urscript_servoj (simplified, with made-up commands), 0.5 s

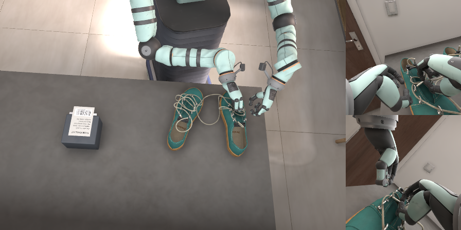R joints 48 11 -51 90 0 -85 99, 580 33 80, 56 8 -83, 83 -6 55, 0, tips 14 31 91, 17 42 92, 6 37 56. L joints 42 26 -20 89 71 -73 52, 584 83 86, -7 -56 -82, -98 17 -4, 7, tips 14 -26 91, 15 -53 92, 5 -37 62. Torso joints 249. Base. Camera 917 -356 1014, -36 14 -92, 23 97 6
right: servoj([0.8343, 0.1981, -0.8931, 1.5780, -0.0053, -1.4753, 1.7255])
right: rq_move(255)
right: set_thumb([0.014, 0.031, 0.091])
right: set_index([0.017, 0.042, 0.092])
right: set_middle([0.006, 0.037, 0.056])
left: servoj([0.7319, 0.4596, -0.3413, 1.5542, 1.2387, -1.2779, 0.9099])
left: rq_move(234)
left: set_thumb([0.014, -0.026, 0.091])
left: set_index([0.015, -0.053, 0.092])
left: set_middle([0.005, -0.037, 0.062])
set_torso([0.249])
set_base([0.000, 0.000, 0.0000])

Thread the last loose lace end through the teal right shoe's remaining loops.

right: servoj([0.8454, 0.1763, -0.8994, 1.5394, -0.0197, -1.4622, 1.7343])
right: set_thumb([0.015, 0.035, 0.089])
right: set_index([0.017, 0.039, 0.090])
left: rq_move(233)
set_base([0.000, 0.000, 0.0001])
